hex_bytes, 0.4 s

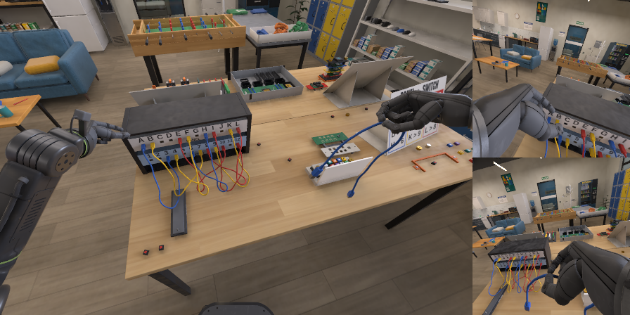R 281 228 294, -77 64 -1, -1 0 100, 0, tips 15 30 90, 16 43 92, 6 37 56, -8 35 50, -18 34 45. L -319 341 401, 51 61 60, 76 0 -65, 12, tips 13 -22 104, 13 -57 105, 6 -37 62, -8 -34 55, -18 -33 50. Base. Head 0 48. Camera 690, 0 75 67, 100 0 0

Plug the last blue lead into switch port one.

7EC7FF7EF800800800FF380080080080080080080080080080080080080080080080F813807800800800DA68008008008008008008008008008008008008008008007FE7FF800800800
